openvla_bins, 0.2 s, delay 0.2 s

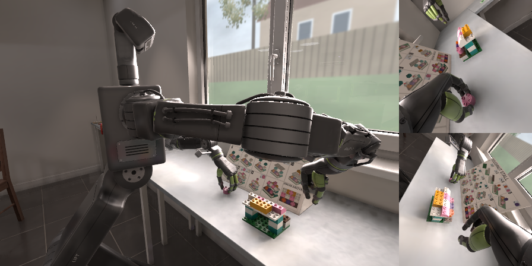R 330 189 608, 4 97 22, -18 -21 96, 5, tips 15 32 125, 15 61 126, 7 43 74, -9 41 66, -21 39 60. L 121 247 921, 3 97 22, -77 -12 63, 24, tips 16 -27 124, 23 -65 125, 6 -66 125, -10 -40 63, -21 -39 57. Base. Camera 1234, -3 -97 -22

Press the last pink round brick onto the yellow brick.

128 128 128 128 128 128 13 128 128 128 128 128 128 128 128 128 128 128 128 128 128 128 133 109 106 128 131 129 24 127 127 127 128 128 128 128 128 128 128 128 126 127 128 128 128 128 128
